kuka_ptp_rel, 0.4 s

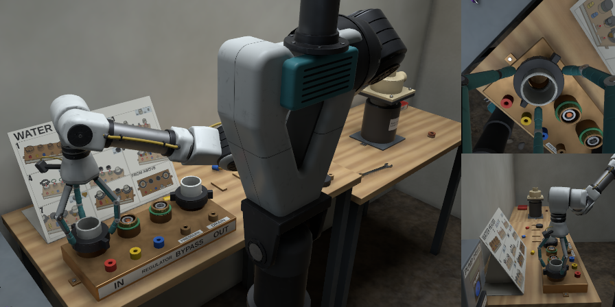R joints 42 -6 -66 91 38 -111 146, 455 175 102, 0 0 -100, 34 -94 0, 89, tips 0 -49 199, 44 26 199, -45 26 199. Torso joints 498. Base. Camera -442 513 787, 67 -58 -47, -65 -76 1

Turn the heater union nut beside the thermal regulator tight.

PTP_REL {A1 13.91, A2 5.95, A3 -14.63, A4 2.75, A5 16.97, A6 11.50, A7 -37.87}
GRIP(95.3)
SET_thumb({thumb_x 0.0, thumb_y -4.2, thumb_z 1.0})
SET_index({index_x 2.2, index_y 0.5, index_z -0.3})
